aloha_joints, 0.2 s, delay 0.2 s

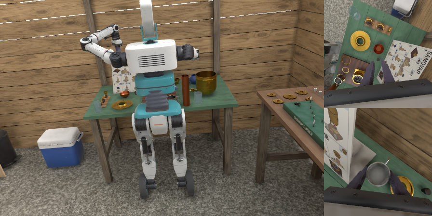R joints 72 18 -87 65 -116 51 22, 663 -53 822, 44 25 -86, 50 -86 1, 71. L joints 118 54 -100 94 108 -101 -19, 461 299 1096, 0 0 -100, 87 49 0, 24. Torso joints 373. Base. Camera -1606 -91 1619, 89 3 -45, -1 -100 -10
[2.061, 0.935, -1.743, 1.648, 1.879, -1.769, -0.335, 0.19, 1.248, 0.322, -1.523, 1.135, -2.032, 0.896, 0.387, 0.55, 0.373, 0.000, 0.000, 0.000]

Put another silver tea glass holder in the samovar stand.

[2.058, 0.937, -1.744, 1.653, 1.877, -1.765, -0.334, 0.19, 1.294, 0.641, -1.544, 1.684, -1.951, 0.951, 0.276, 0.51, 0.375, 0.000, 0.000, 0.000]
